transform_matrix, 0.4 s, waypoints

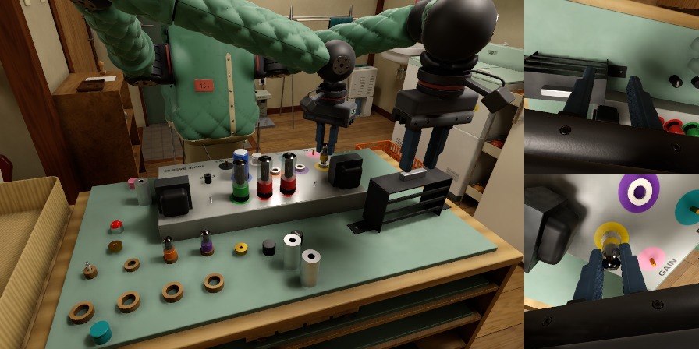R 643 207 113, 1 0 -100, -74 -67 -1, 19. L 908 246 209, 0 0 -100, 0 -100 0, 36. Base. Camera 1303 -129 470, -83 22 -51, 25 97 0
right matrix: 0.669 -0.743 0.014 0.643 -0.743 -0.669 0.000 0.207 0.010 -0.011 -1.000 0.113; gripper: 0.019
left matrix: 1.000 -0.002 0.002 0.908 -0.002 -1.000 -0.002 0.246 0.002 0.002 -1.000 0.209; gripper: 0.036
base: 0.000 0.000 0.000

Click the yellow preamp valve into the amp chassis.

right matrix: 0.674 -0.739 0.006 0.642 -0.739 -0.674 -0.003 0.207 0.007 -0.002 -1.000 0.094; gripper: 0.008
left matrix: 1.000 0.000 -0.001 0.908 0.000 -1.000 0.000 0.247 -0.001 0.000 -1.000 0.209
